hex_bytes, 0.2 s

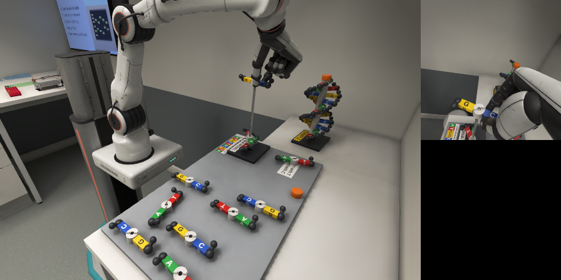R 165 174 715, -19 92 33, 82 -3 57, 4, tips 22 49 176, 22 84 178, 10 64 89, -14 61 80, -31 59 72. Base. Camera 1373, 0 48 88, 100 1 0

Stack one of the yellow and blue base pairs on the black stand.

7CC805880805844803FFF800800800800800800800800800800800800800800800800800800
